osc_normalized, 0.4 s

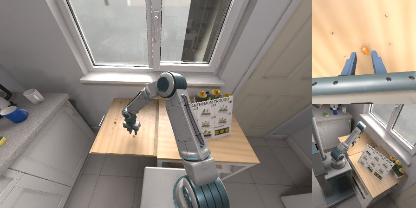R 422 345 25, -7 2 -100, -21 -98 0, 32. Base. Head 3 46. Camera 4 155 769, 70 3 -72, 5 -100 0

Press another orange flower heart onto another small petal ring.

[-0.001, 0.007, 0.004, -0.002, 0.268, 0.448, 0.41, 0.000, 0.000, 0.000, 0.000, 0.000]
